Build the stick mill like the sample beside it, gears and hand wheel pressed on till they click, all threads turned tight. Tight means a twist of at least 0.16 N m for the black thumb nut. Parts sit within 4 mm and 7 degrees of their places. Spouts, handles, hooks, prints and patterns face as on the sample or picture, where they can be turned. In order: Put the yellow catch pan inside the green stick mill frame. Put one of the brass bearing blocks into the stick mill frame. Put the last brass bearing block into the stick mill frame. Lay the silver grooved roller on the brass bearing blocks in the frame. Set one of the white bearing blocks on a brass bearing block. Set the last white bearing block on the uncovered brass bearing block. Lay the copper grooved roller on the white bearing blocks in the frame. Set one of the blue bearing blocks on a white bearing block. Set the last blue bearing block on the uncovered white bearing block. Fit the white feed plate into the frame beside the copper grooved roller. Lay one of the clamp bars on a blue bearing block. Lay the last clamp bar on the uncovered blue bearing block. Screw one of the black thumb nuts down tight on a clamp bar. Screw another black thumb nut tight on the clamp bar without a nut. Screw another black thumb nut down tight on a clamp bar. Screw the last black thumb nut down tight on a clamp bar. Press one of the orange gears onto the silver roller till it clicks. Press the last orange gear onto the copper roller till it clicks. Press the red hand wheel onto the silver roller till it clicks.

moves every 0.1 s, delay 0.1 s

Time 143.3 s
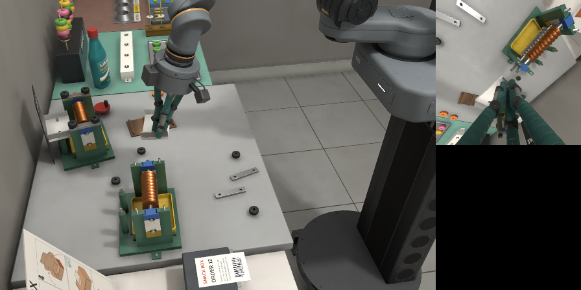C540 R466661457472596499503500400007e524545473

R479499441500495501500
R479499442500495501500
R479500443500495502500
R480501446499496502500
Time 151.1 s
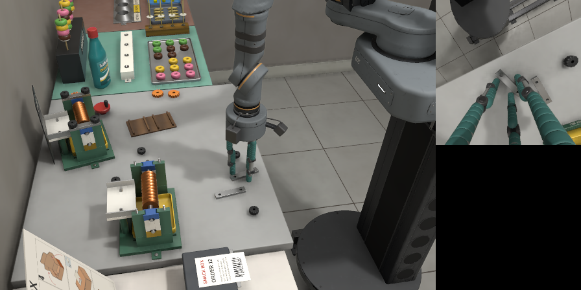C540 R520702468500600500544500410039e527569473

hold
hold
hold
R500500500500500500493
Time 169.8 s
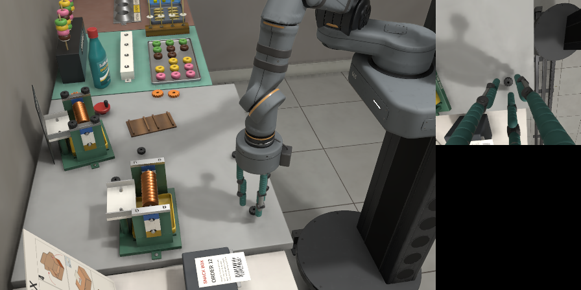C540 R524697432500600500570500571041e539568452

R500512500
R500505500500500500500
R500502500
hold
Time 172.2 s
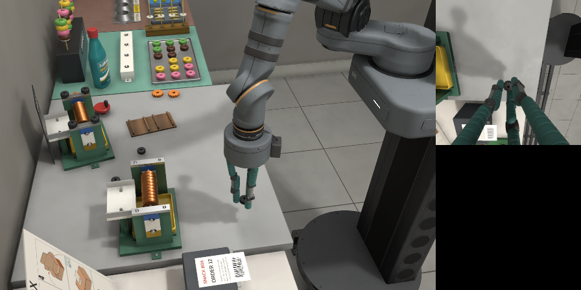C540 R515687428500600500558500582021e537564454

R451468477501484500500
R449469476500484501500
R449471476500484501500
R451475477500484501500
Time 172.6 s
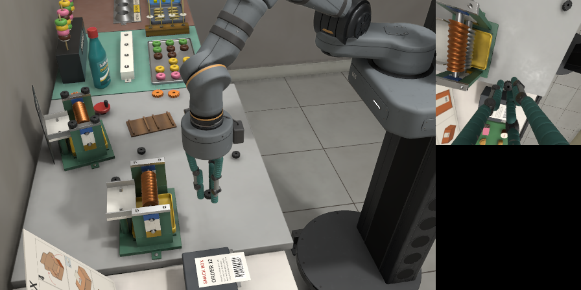C540 R494672419501600501536499593021e530564452

R453482478500484501500
R461491482500485502500
R471500487500487502500
R483504492500491501500
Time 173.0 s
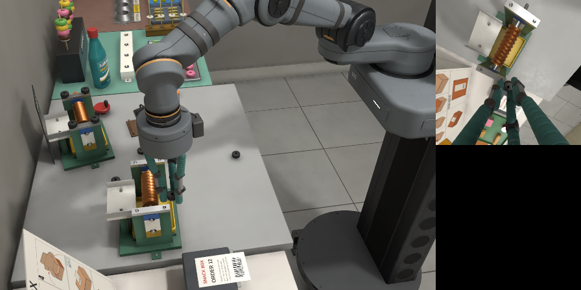C540 R476666411500600501514499599021e522573445

R493505496499495501500
R498503499
R500500501500499500500
R500500500
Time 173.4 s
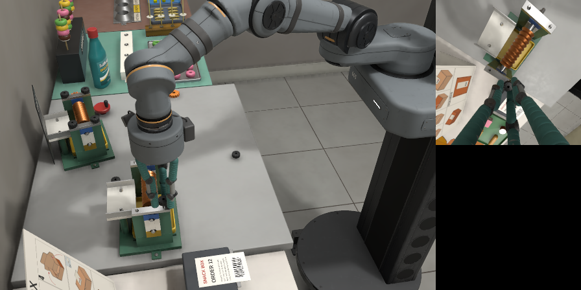C540 R473667409499600500507500600021e520577443

hold
hold
hold
R500500501500498500500
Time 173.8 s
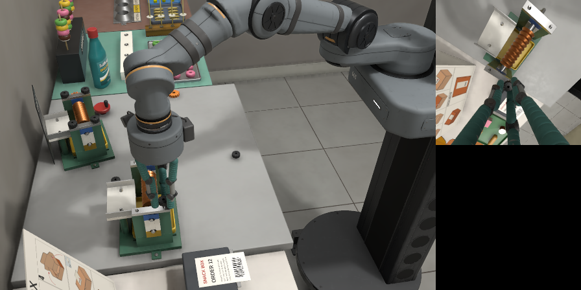C540 R473667409500600501507499600021e519578442

R499500501500495500500
R499501500499492500500
R500501500499491500500
R500503501500494500500
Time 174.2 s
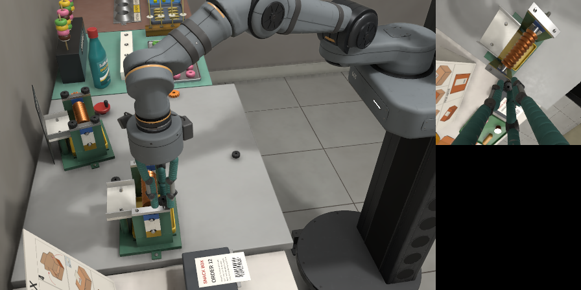C540 R473667409500600500500500600021e519578443

R500505500500497500500
R500505499
R500504500
hold
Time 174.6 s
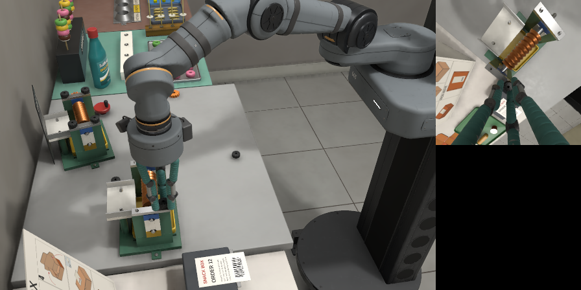C540 R473669409500600500493500600021e519579443

hold
hold
R500502501500524501500
R500502501500548501500
R500502501500556500500e499503500
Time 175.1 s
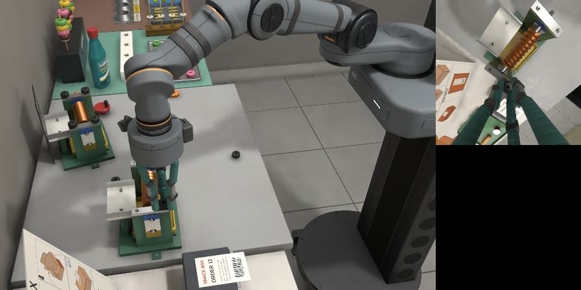C540 R473669409500600500507500600021e519578443

R500502501500557500500
R500502501500557500500
R500502501500558499500
R500502501500558499500
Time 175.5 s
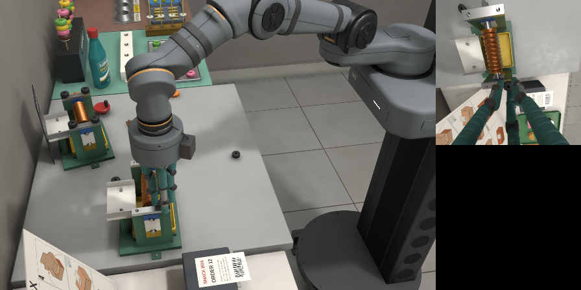C540 R473669409499600500579501561021e519578443

R500501501500558499500
R500501501500558499500
R500501501500557499500
R500501501500557499500
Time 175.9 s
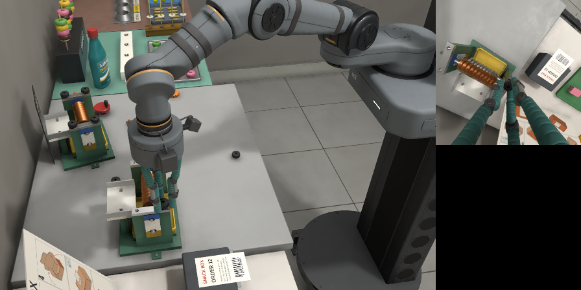C540 R473669409500600501598501479021e519578442

R500501501500557500500
R500501501500557500500
R500501501499556499500
R500501501499556500500e498501502
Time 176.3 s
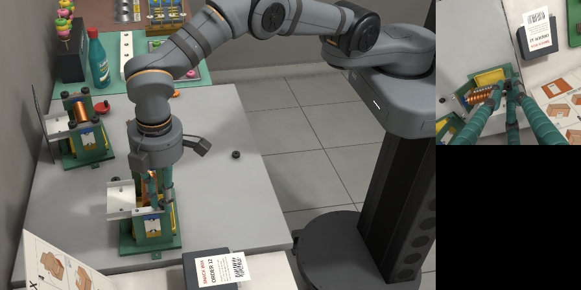C540 R473669409500600501547501412021e519578441

R500501501500557500500
R500501501500557500500
R500501501500557500500
R500501501500557500500
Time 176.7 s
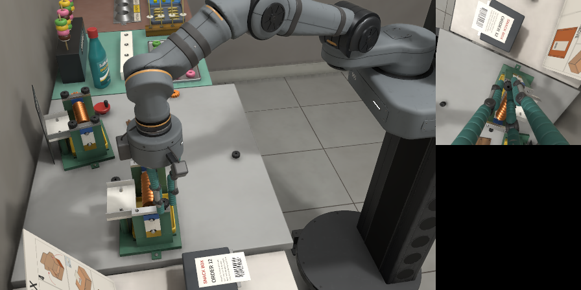C540 R473669409500600500464500407021e519577441

R500501501500557500500
R500501501500557500500
R500501501500556500500
R500501501500556500500
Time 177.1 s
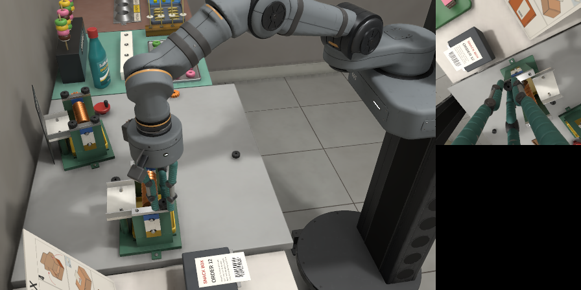C540 R473669409500600500406500466021e520576440

R500501501500556500500
R500501501500557500500
R500501501500557500500
R500501501500557500500
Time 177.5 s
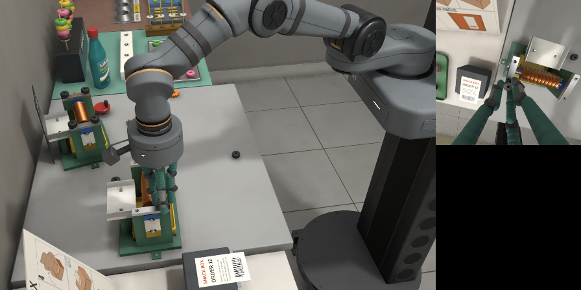C540 R473669409500600500412500548021e520575439

R500501501500553500500
R500501501500534500500
hold
hold
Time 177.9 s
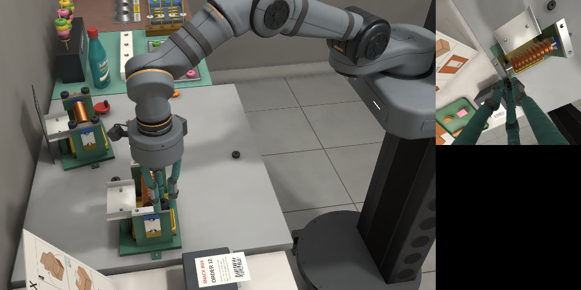C540 R473669409500600500463500593021e521575438

R500501501500500500500
hold
R500501501500500500510
R500501501500499500506
R500501501500494500500
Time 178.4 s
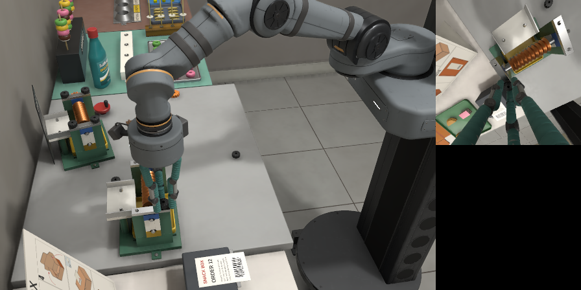C540 R473669409500600500468500595022e521575438

R500500499500475500500
R500500499500456500500
R500500500500446500500
R500500500499443500500
